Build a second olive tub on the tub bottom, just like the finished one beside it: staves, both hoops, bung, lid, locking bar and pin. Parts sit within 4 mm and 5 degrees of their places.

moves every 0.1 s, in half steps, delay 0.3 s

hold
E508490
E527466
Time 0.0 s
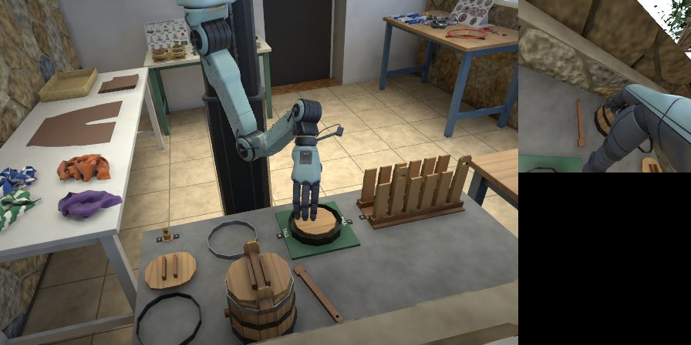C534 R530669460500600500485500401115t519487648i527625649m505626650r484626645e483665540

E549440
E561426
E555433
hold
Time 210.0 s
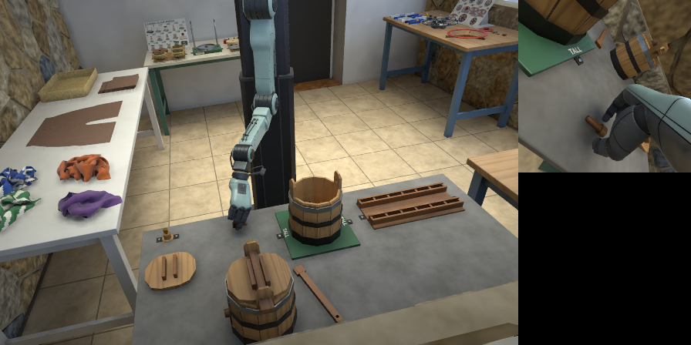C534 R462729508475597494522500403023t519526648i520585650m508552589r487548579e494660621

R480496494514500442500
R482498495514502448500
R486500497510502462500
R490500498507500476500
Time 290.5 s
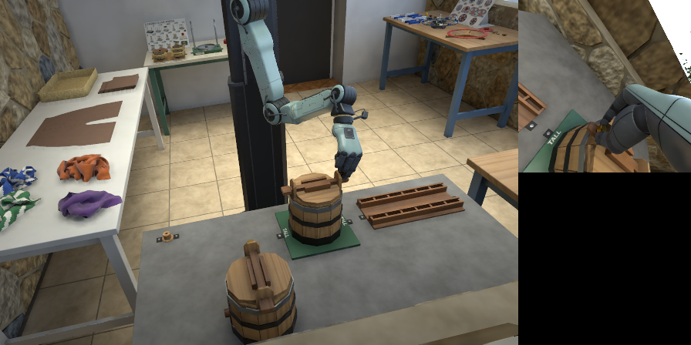C534 R561678505475597494522499402004t520540648i521571650m508554576r487552567e508655593

hold
Rt501506498i501493498
Rt499500500i500499500
Rt500499500i500501500
hold
Ri500501500
Rt501499500i500501500
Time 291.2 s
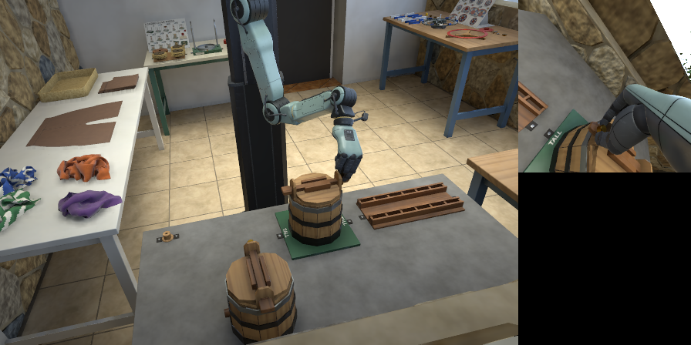C534 R561679505475597493522499402006t519538649i521572651m508554576r487552567e508655593

Rt500495500i499505500m500500501r500500501
Rt500492500i499508499m500499506r500498506
Rt500495500m500499505r500496508
Ri499503500m500499509r500497508
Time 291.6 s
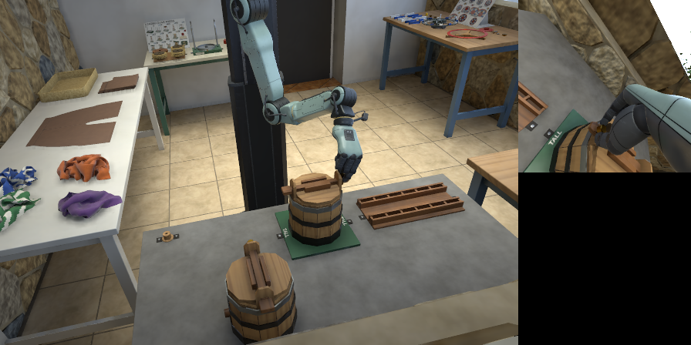C534 R561679505475597493522499402007t520537649i521574651m508554576r487552567e508655593

Rr500499506
Rm499500506r500500504
Rr500500503
Rm500500502
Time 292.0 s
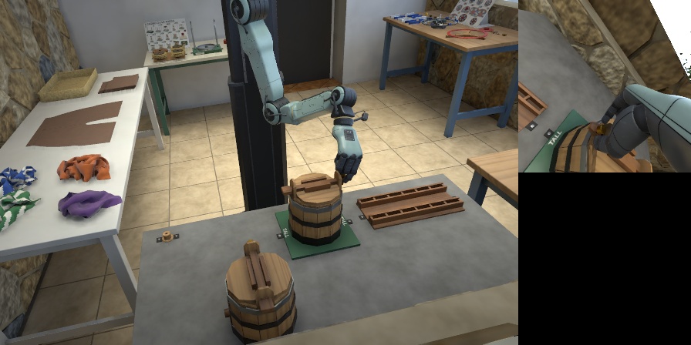C534 R561679505475597493522499402016t520531649i520581650m508552586r487548577e508655593

hold
hold
R500492500t500497500i500503499
R504482502t500494500i500506499
R514464507t500491500i499510500
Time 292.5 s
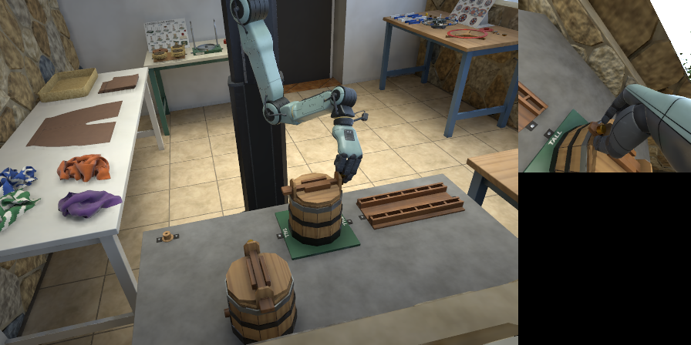C534 R561679505475597493522499402016t520531649i520581650m508552589r487548579e508655593

R526448512t500489500i499511500
R537436519t500491500i500509500
R545428525i500505500
R546428527
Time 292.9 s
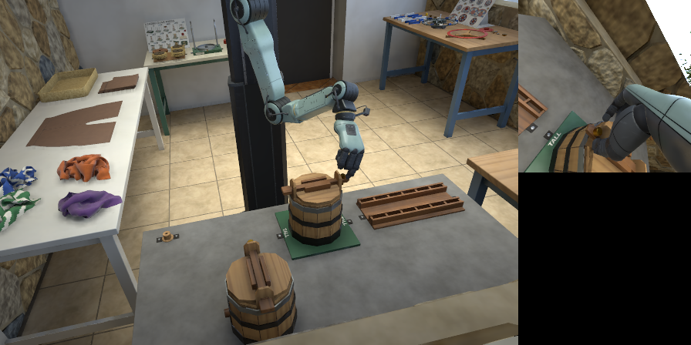C534 R565670507476597493522499402033t519520649i519592650m508552589r487548580e511654591

R545434525
R533452517
R519472510
R509486505
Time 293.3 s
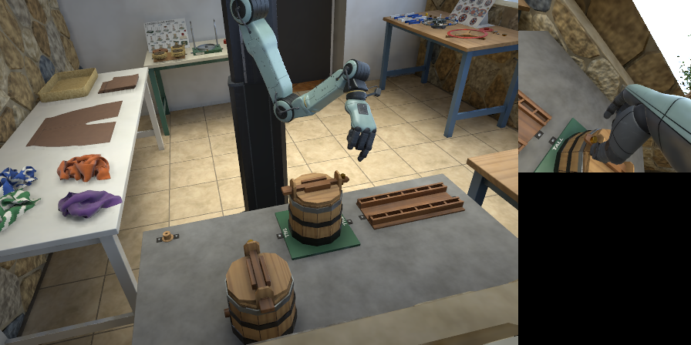C534 R574656512476597493522498402038t519517649i519596650m508552589r487548580e522650587

R503494503
R501498502
hold
hold
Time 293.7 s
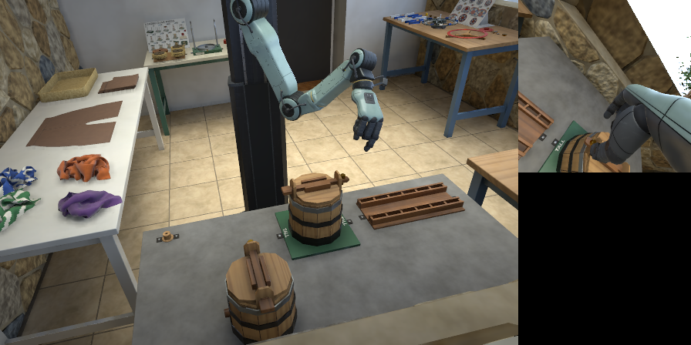C534 R577652514475597493522499402038t519517649i519596650m508552589r487548580e525648586

hold
hold
hold
hold
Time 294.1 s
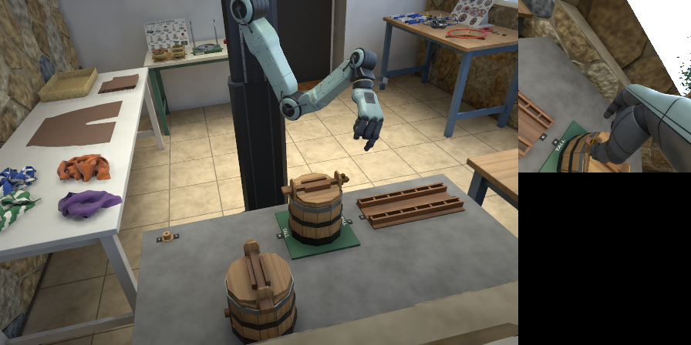C534 R577652514475597493522499402038t519517649i519596650m508552589r487548580e526648586

hold
hold
hold
hold
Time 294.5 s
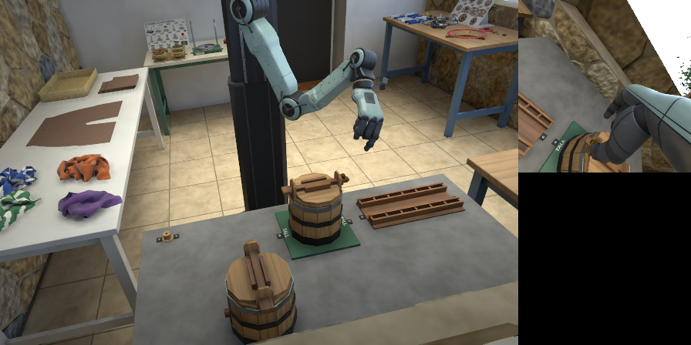C534 R577652514475597493522499402038t519517649i519596650m508552589r487548580e526648586

hold
hold
hold
hold
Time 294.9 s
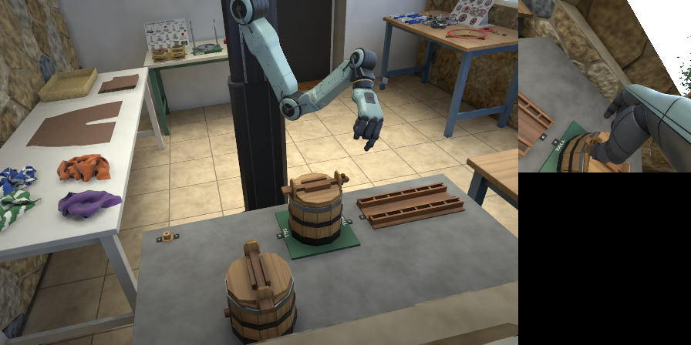C534 R577652514475597493522499402038t519517649i519596650m508552589r487548580e526648586

done
